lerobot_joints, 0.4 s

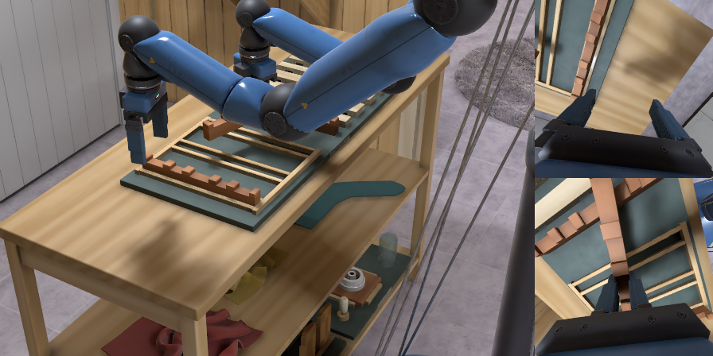R joints 5 17 94 -1 -111 -64, 526 -262 106, -1 -1 -100, -85 53 0, 21. L joints -15 40 69 0 -109 15, 634 69 177, 0 0 -100, 0 100 0, 94. Torso joints 745. Base. Camera -2 1337 999, 25 -80 -54, -96 -30 -1
{"right_j1.pos": 5.5, "right_j2.pos": 16.7, "right_j3.pos": 93.9, "right_j4.pos": -1.0, "right_j5.pos": -111.3, "right_j6.pos": -63.6, "right_grip.pos": 23, "left_j1.pos": -14.8, "left_j2.pos": 39.7, "left_j3.pos": 69.0, "left_j4.pos": 0.0, "left_j5.pos": -108.7, "left_j6.pos": 14.8, "left_grip.pos": 100, "t1.pos": 745.2, "forward.pos": 0.0, "left.pos": 0.0, "turn_left.pos": 0.0}

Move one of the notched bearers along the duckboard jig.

{"right_j1.pos": 0.4, "right_j2.pos": 17.6, "right_j3.pos": 92.8, "right_j4.pos": -1.8, "right_j5.pos": -110.3, "right_j6.pos": -95.2, "right_grip.pos": 0, "left_j1.pos": -14.8, "left_j2.pos": 39.7, "left_j3.pos": 69.0, "left_j4.pos": 0.0, "left_j5.pos": -108.7, "left_j6.pos": 14.8, "left_grip.pos": 100, "t1.pos": 745.2, "forward.pos": -0.2, "left.pos": -0.1, "turn_left.pos": 0.0}
